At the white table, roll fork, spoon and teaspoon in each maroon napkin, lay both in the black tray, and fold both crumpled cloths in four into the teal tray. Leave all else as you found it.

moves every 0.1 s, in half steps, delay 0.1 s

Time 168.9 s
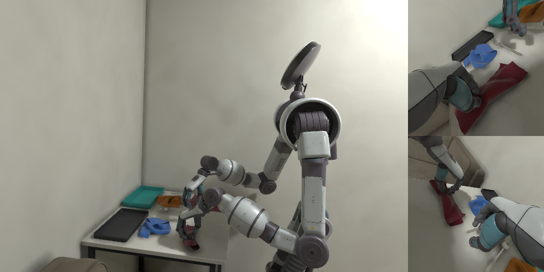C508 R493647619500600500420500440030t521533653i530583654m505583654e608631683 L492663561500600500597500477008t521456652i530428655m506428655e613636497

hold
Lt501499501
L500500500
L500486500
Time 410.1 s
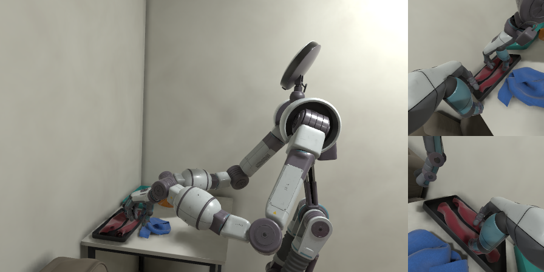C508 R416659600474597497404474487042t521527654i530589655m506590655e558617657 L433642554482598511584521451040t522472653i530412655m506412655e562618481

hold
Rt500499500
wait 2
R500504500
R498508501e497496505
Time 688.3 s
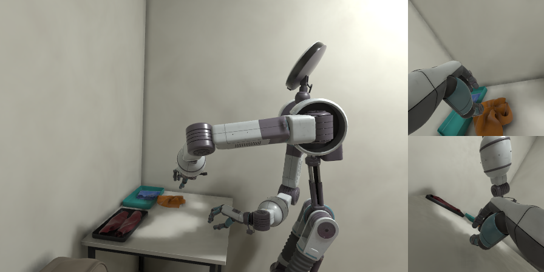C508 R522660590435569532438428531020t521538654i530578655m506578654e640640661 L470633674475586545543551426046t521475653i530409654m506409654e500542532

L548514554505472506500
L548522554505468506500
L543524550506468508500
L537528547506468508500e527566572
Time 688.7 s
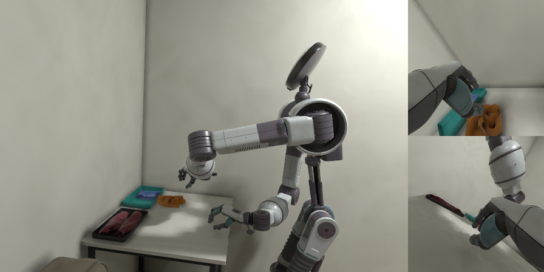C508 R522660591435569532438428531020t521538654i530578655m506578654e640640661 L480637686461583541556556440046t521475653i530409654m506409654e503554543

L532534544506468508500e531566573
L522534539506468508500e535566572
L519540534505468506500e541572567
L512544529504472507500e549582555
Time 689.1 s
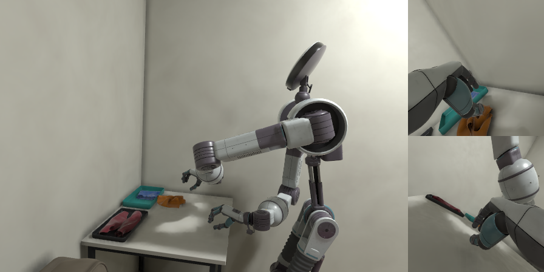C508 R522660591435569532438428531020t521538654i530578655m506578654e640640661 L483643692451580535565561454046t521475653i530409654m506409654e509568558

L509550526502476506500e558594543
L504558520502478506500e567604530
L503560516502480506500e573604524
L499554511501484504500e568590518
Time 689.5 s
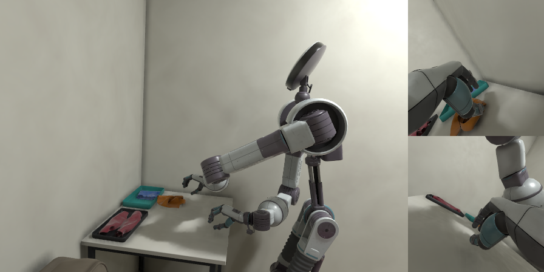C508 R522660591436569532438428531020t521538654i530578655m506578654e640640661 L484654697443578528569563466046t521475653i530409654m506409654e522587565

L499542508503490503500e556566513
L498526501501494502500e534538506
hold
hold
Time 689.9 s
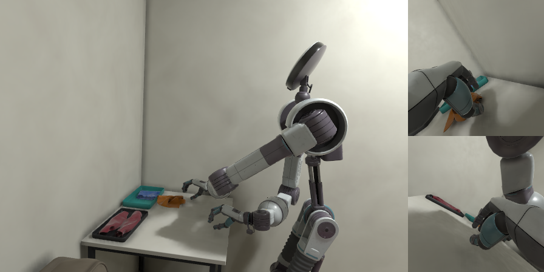C508 R522660591435569532438428531020t521538654i530578655m506578654e640640661 L484660697441577525571564470046t521475653i530409654m506409654e530596566

hold
hold
L498482494500502500500t500501500i500499500m500499500e499508483
L495464485500504500500t500502500i500498500m500498500e494512463
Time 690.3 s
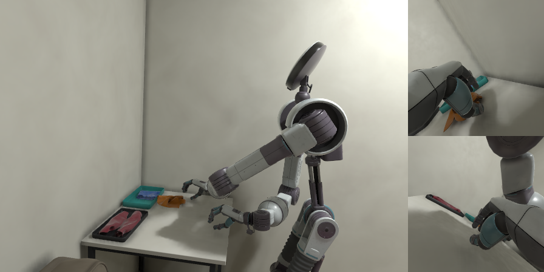C508 R522660591435569532438428531020t521538654i530578655m506578654e640640661 L484659697441577526570564469046t521475653i530409654m506409654e530597565

L491450474500506500500t500503500i500497500m500497500
L487448469499506498500t500502500i500498500m500498500
L481462466499506498500t500503500i500497500m500497500
L479482463500508497500t500502500i500499500m500499500
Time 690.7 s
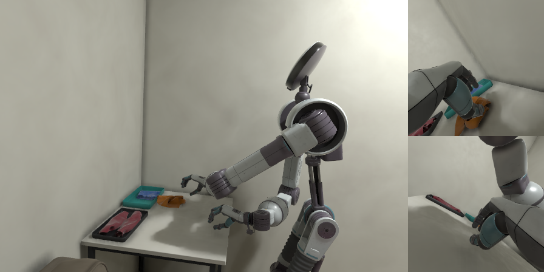C508 R522660591435569532438428531020t521538654i530578655m506578654e640640661 L481649691443577527570563466052t521478653i530406654m506406654e525595555

L468496456500508497500t500503500i500498500m500498500e473480444
L454496452500508500500e472474445
L446498452500510500500t500502500i500498500m500498500e475474445
L441502453499510498500e477476446
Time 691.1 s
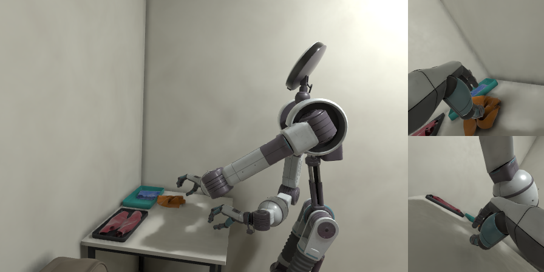C508 R522660591435569532438428531020t521538654i530578655m506578654e640640661 L473649682445578531568563462056t521480653i530404654m506404654e520591543

L439498460499508498500t500502500i500498500m500498500e478474453
L445502466500508497500e482478463
L450510475500506497500e489486475
L455520484500504500500e497494490
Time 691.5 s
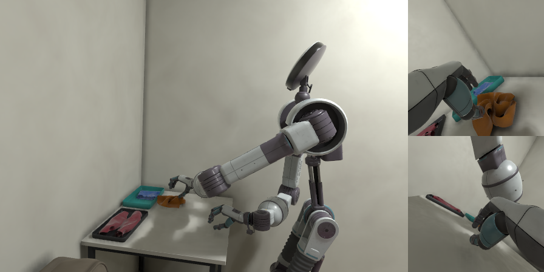C508 R522660591435569532438428531020t521538654i530578655m506578654e640640661 L460650674448579533566562457060t521482653i530402654m506402654e516586536

L462540493e507508505
L471556496e514520514
L483552499
L493534498500500500500
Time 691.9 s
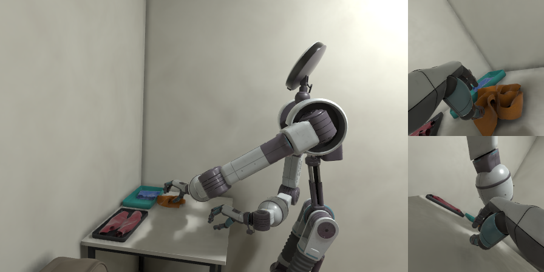C508 R522660591436569532438428531020t521538654i530578655m506578654e640640661 L455659674448579534566562457060t521482653i530402654m506402654e518589538

L500520500
L502516499
L501508502
L500508500
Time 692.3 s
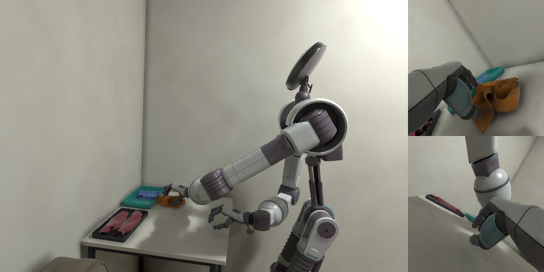C508 R522660591435569532438428531020t521538654i530578655m506578654e640640661 L455661673448579534566562457057t521480653i530402654m506402654e520591538

L498506501t501503500
hold
Lt501505501
Lt501506501
Lt501507501
Le507512499
Lt502508501e517526496
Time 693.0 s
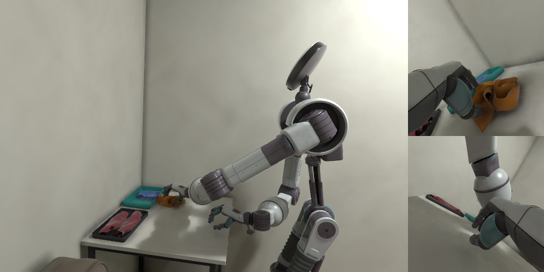C508 R522660591435569532438428531020t521538654i530578655m506578654e640640661 L455661673449579534566561457057t521479653i530402654m506402654e520592538

Le525534492
L502506499501502502500t502508501e524532488
L508506488501510502500t502509500e512516471
L516506473500518500500
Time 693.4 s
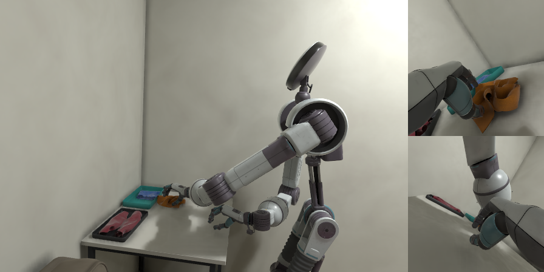C508 R522660591435569532438428531020t521538654i530578655m506578654e640640661 L455661673449579534566561456057t521479653i530402654m506402654e523596535

L518504456500526500500t501511500
L520504449500532500500t499510500
L517504443501534502500e494484419
L515506443502534499500t497509500
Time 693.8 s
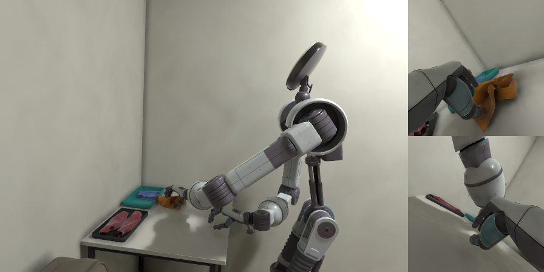C508 R522660591435569532438428531020t521538654i530578655m506578654e640640661 L460661666456579543556562444059t524482653i530402654m506402654e522593520

L510506441502530499500
L506506439500526500500t496509500
L504508436500522500500
L501508436500520500500t497509501e536522438
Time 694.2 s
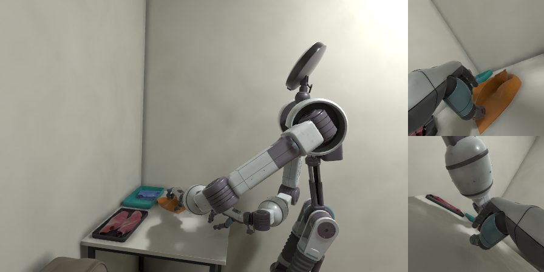C508 R522660591435569532438428531020t521538654i530578655m506578654e640640661 L462661653466579552543562434060t522482653i530402654m506402654e524593506

L500508435500520500500t497509501e554542441
L497506434500520500500
L496510430499518498500
L495508426500518500500
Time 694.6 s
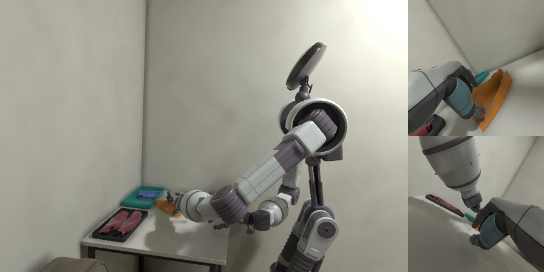C508 R522661591435569532438428531020t521538654i530578655m506578654e640640661 L462661642473579555535562429058t522480654i530402654m506402654e537603496

L493506427501516502500
L495508433503514500500
L491508434500508500500t498511499
L492508436t498511499
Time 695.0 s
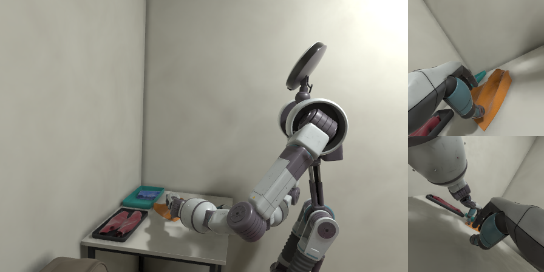C508 R522660591435569532438428531020t521538654i530578655m506578654e640640661 L461661628479579558527562426058t521481654i530402654m506402654e549611491

L494508437
L494508437t498511500
L495508436t498511500
L491508434
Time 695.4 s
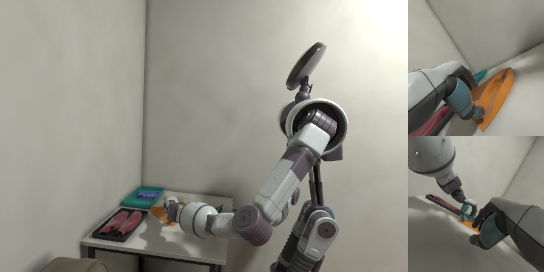C508 R522660591435569532438428531020t521538654i530578655m506578654e640640661 L460661616479579558527561426059t521481653i530402654m506402654e552610483

L492508436t499511500
L491508437
L492508441
L492508447t499512500
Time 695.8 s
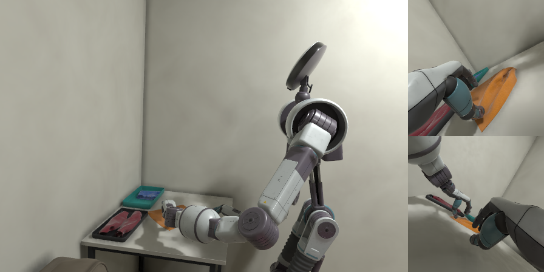C508 R522660591435569532438428531020t521538654i530578655m506578654e640640661 L458661601479579558527561426059t521482653i530402654m506402654e556609477

L495508457
L497508469
L499508483
hold
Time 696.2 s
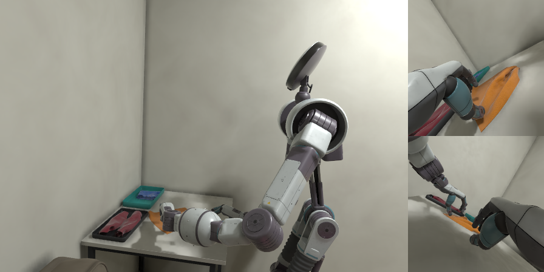C508 R522660591435569532438428531020t521538654i530578655m506578654e640640661 L458661595479579558527561426059t522482653i530402654m506402654e558608474

hold
hold
L505506488e516510497
L515506474501498502500t498512500e527508485
L523506462e534502471
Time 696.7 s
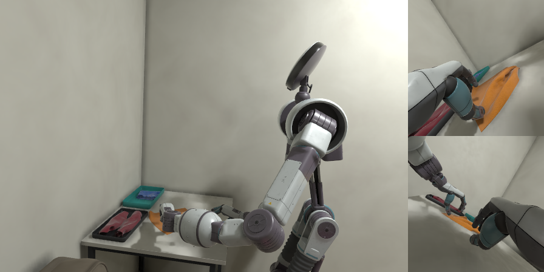C508 R522660591435569532438428531020t521538654i530578655m506578654e640640661 L459661593479579558527561426060t521482653i530402654m506402654e560609473

L526504454501498502500t499512501e535496465
L524504451500496500500e537496463
L518504450500496500500t500510501
L513506450
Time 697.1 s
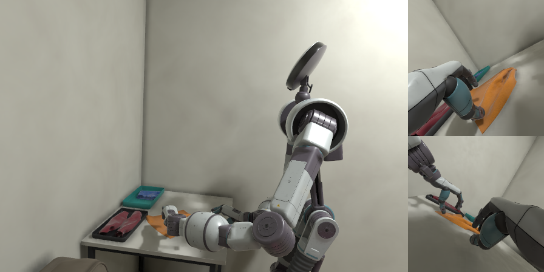C508 R522660591435569532438428531020t521538654i530578655m506578654e640640661 L464661583477579557529561427062t520484654i530402654m506402654e567607465

L507506449500498500500t500508500
L504508449500496500500t500508499
L501506449t500508499
L500506448500496500500t500508499
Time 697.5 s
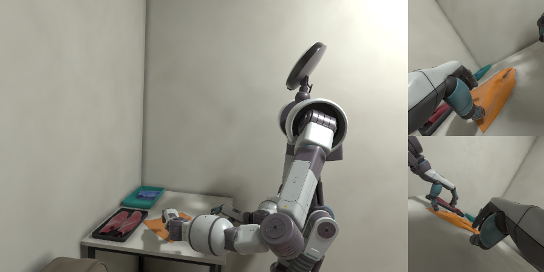C508 R522660591435569532438428531020t521538654i530578655m506578654e640640661 L465661573476579556530561427061t521484653i530402654m506402654e571606460

L499504446t500507500
L499506446501498502500
L499506446503498500500
L496506446500496500500t499506500
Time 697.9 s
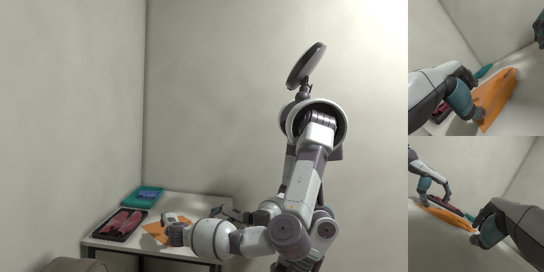C508 R522660591435569532438428531020t521538654i530578655m506578654e640640661 L464661562475579556532562428061t522484653i530402654m506402654e575604455

L495504444500496500500t499506500
L494504447t498505500
L494506450500498500500e518500490
L493506458
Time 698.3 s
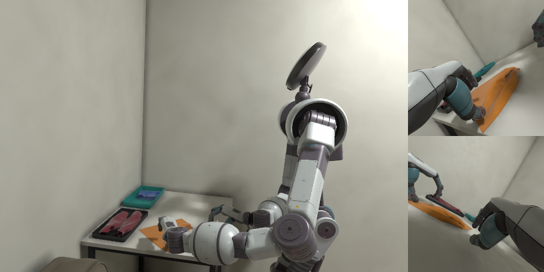C508 R522660591435569532438428531020t521538654i530578655m506578654e640640661 L463661551474579556534562429060t522483653i530402654m506402654e579602452

L495504470500498500500t498504500
L497502481
L499504493
hold
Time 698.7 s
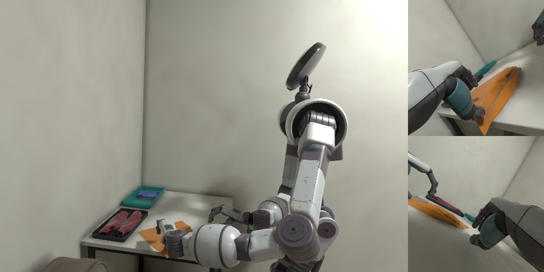C508 R522660591435569532438428531020t521538654i530578655m506578654e640640661 L463661547473579556534562429061t521483653i530402654m506402654e580602451

hold
L502482499501502502500
L503464492504504502500i500499500m500499500
L506456482507506505500t500501500
L510470468508508503500t501499500i500497500m500497500
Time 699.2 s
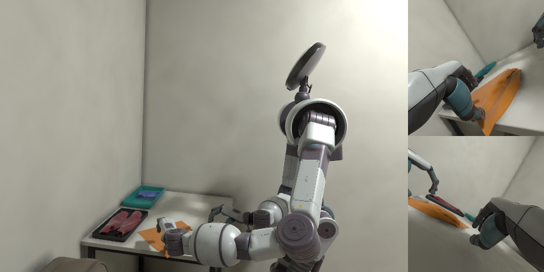C508 R522660591435569532438428531020t521538654i530578655m506578654e640640661 L463656546474578557532563429065t520487653i530402654m506402654e581600449

L516490447511510504500
L516504429514512504500i500497500m500497500
L517518428515512505500t501501500i500497500m500497500
L512524440515512505500m500498500
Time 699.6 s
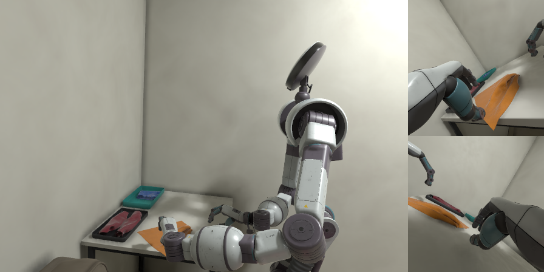C508 R522660591435569532438428531020t521538654i530578655m506578654e640640661 L467654535475572565525569433067t521486653i530399654m506399654e584601448

L511544464514512504500t500504500i500496500m500496500
L507562486513512502500t500501500i500499500m500499500
L503570497511512501500t500504500i500496500m500496500
L498562504510510502500t500504500i499496500m500496500
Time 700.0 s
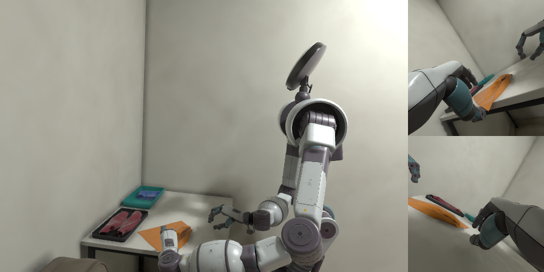C508 R522660591435569532438428531020t521538654i530578655m506578654e640640661 L469663529479564574517577438073t521488653i530396654m506396654e581608456

L496544527
L493526548
L490510556
L490506550e492514525
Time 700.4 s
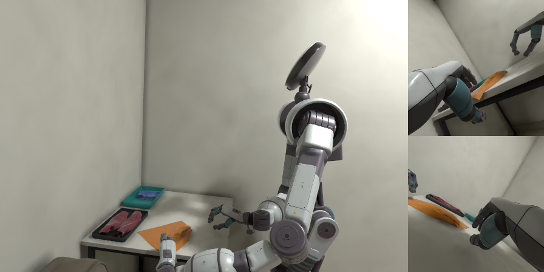C508 R522660591435569532438428531020t521538654i530578655m506578654e640640661 L467671536481561577514579440080t521492653i529392654m506392654e577612464

L492502541
L492498531i500501500m500501500
L496496517500500500500
L498494504t500498500i500502500m500502500
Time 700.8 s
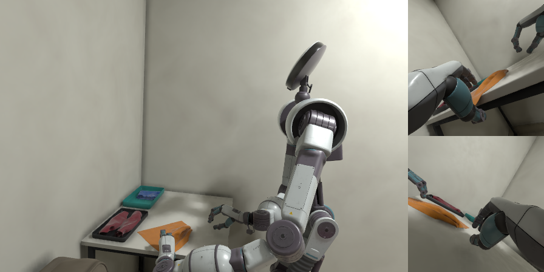C508 R522660591435569532438428531020t521538654i530578655m506578654e640640661 L466671543481562576515579440080t521492653i529392654m506392654e575614467

L500490494t500496500i500502500m500501500
L502488490t500498500m500501500
L502486487t500498500i500502500m500501500
L502488487t500495500i500504500m500503500
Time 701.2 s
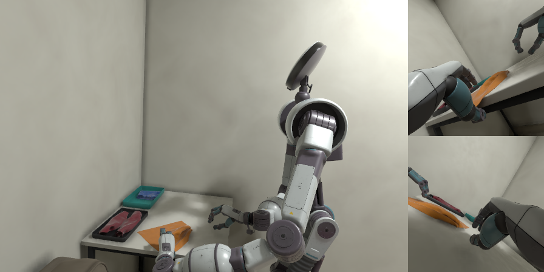C508 R522660591435569532438428531020t521538654i530578655m506578654e640640661 L466669542481562576514579440076t521490653i529394654m506393654e576613465

L502488490t500498500i500503500
L500488494t500497500m500501500
L500486494t500493500i500505500m500503500
L500486494t500498500i501503500
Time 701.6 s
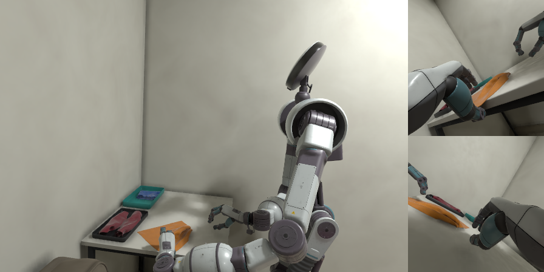C508 R522660591435569532438428531020t521538654i530578655m506578654e640640661 L466666540481562576514579440070t521487653i529397654m506396654e577611463

L502486496t500497500i501503500m500505500
L500486497t500498500i500502500m500501500
L500488500497500500500t500493500i500505500m500502500
L501488502496500498500t500499500i500503500m500502500
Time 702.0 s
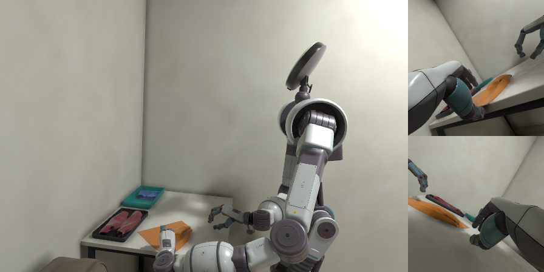C508 R522660591435569532438428531020t521538654i530578655m506578654e640640661 L466663539481562576515579440062t521482653i530401654m506399654e578610461

L501488502493500498500t500497500i500504500m500505500
L501490502493500498500t500498500i500503500m500505500
L500492503493500498500m500505500
L500494503496500498500t500497500i500502500m500501500
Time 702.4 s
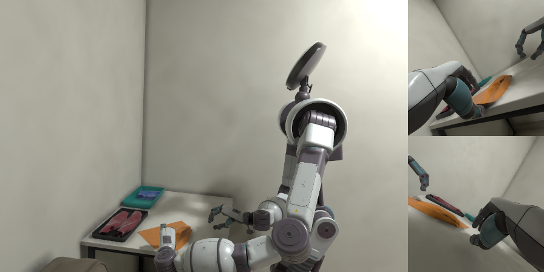C508 R522660591435569532438428531020t521538654i530578655m506578654e640640661 L467661539482566573516575436053t522478653i530406654m506404654e578608458

Lt500493499i500505499m500502499
Lt500500499i500501500m500501500
Lt500501500i500499500
hold
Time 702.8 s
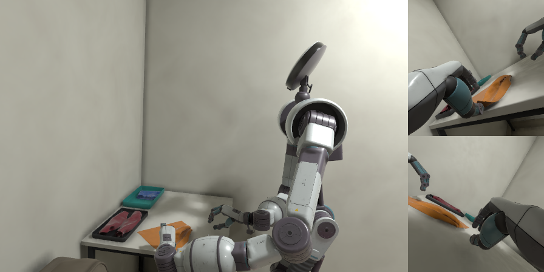C508 R522660591435569532438428531020t521538654i530578655m506578654e640640661 L467661540482567572516575435049t521476653i530408654m506406654e578607457

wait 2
L500504503497500500500
L498506504493500498500
L497506508490500498500
L496504511490500498500
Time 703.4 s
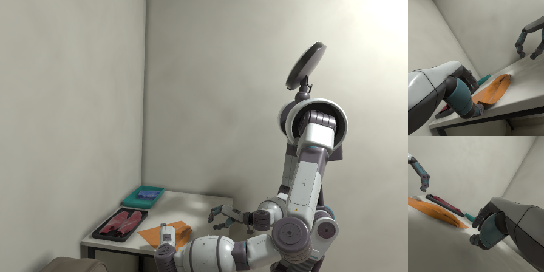C508 R522660591435569532438428531020t521538654i530578655m506578654e640640661 L466662540483569570517572433050t521477653i530407654m506406654e577606457

L499504514493500498500
L498502513
L499500511
L499500514
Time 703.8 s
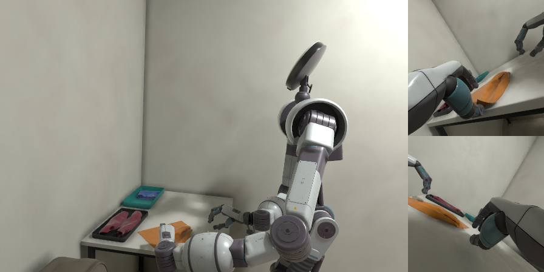C508 R522660591435569532438428531020t521538654i530578655m506578654e640640661 L466662542483572567517569430052t521479653i530407654m506406654e576605456

L499500514
L499500514t501496500
L500502513t502494500
Lt502492500
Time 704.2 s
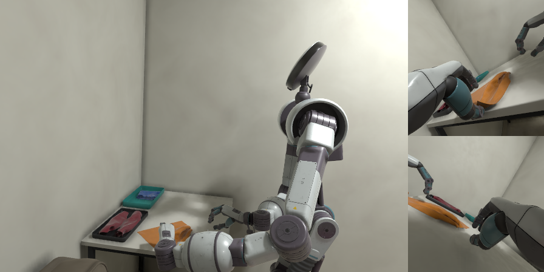C508 R522660590435569532438428531020t521538654i530578655m506578654e640640661 L466662543483573566518568429056t520483653i530407654m506406654e576605456

Lt502491499
Lt503490499
L499502508503500500500t503489499
L498498504497500500500t503488499
L499496498490500498500t502494500i500501500m500501500
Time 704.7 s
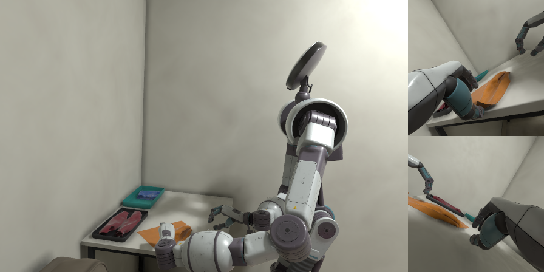C508 R522660590435569532438428531020t521538654i530578655m506578654e640640661 L466662543484574565518567428054t520481653i530407654m506406654e576604455

L498496501483500496500t502494500i500502500
L499500508480498496500t501494500i500504500m500503500
L498504510479496494500t500495500i500505500m500503500
L498504510479496494500t499500500i500500501m500501500
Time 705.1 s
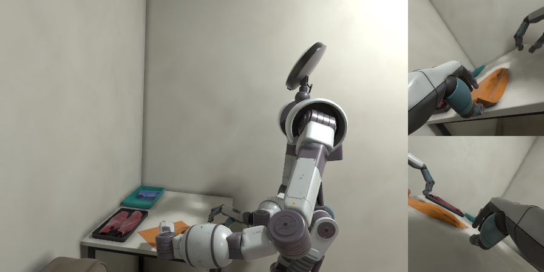C508 R522660591435569532438428531020t521538654i530578655m506578654e640640661 L465662544486584553521554419042t522473653i530411654m506409654e573598451

L499504508479496494500i500498500
L498502507480498496500t500503500
L500502506487498498500
L498500501
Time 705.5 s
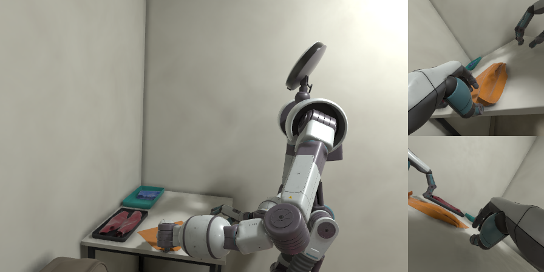C508 R522660591435569532438428531020t521538654i530578655m506578654e640640661 L465663545487590543524545414047t521475653i530409654m506409654e569592448

hold
L500498500500500500500
hold
L498500501
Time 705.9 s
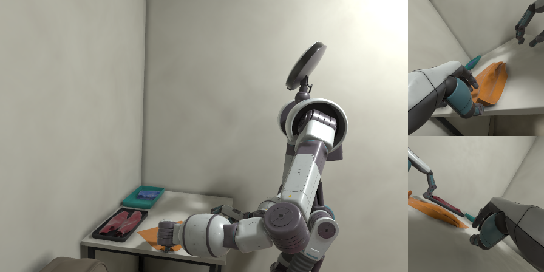C508 R522660591435569532438428531020t521538654i530578655m506578654e640640661 L465663545488590542525544414047t521475653i530409654m506409654e569592448

hold
hold
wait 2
L500500497497500500500t500499500m500501500
L502502496494500500500t500495500i500504500m500504500
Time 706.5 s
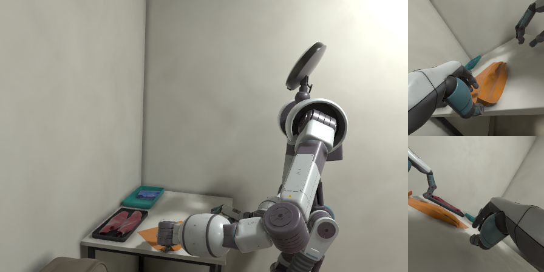C508 R522660591435569532438428531020t521538654i530578655m506578654e640640661 L465663545488590542525544413047t521475653i530409654m506409654e569592448

L502502496493500498500m500505500
L502504496493500498500t500495500i500504500m500505500
L500504494493500498500t500496500i500504500m500505500
L500504497492502497500t500497500i500504500m500504500
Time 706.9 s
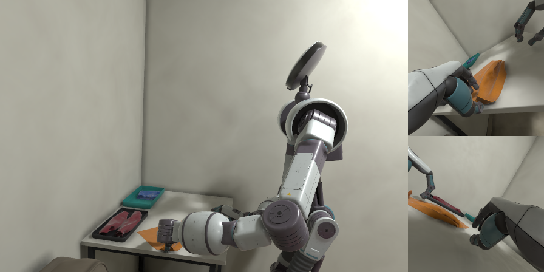C508 R522660591435569532438428531020t521538654i530578655m506578654e640640661 L465664544489592537525539411036t522470653i530413654m506415654e567590447

L501504502482502494500t500497500i500504500m500503500
L498504504472500492500i500501500m500501500
L498504507465500490500t500491498i500505499m500503499
L497506505465500490500t501487497i500508498m500505499
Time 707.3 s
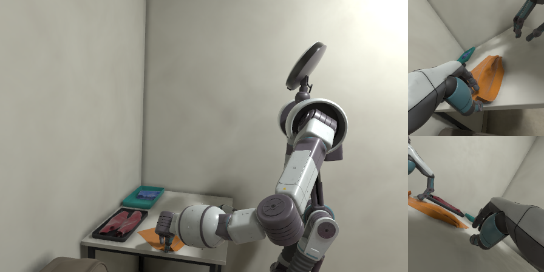C508 R522660591435569532438428531020t521538654i530578655m506578654e640640661 L465666544495598518526519405025t522464652i530418654m506418654e560583447

L498502501478500495500t500501500i500500501m500501500
L500500494t499502502i500500501m500503501
L503502492t499503502i500501501m500503501
L502500493i500505500m500504500
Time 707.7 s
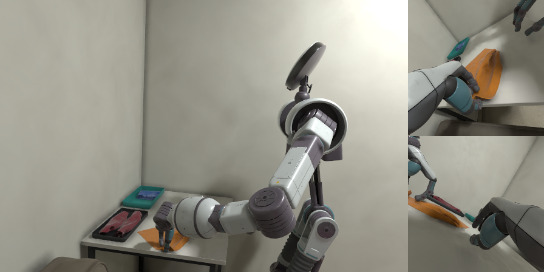C508 R522660591435569532438428531020t521538654i530578655m506578654e640640661 L466666543496599511527512404023t521463653i530420655m506422655e557580447

L502500496t500495500i500505500m500504500
L500500494t500495500i500504500m500504500
Lt500495500i500504500m500504500
L500500494t500497499m500501499
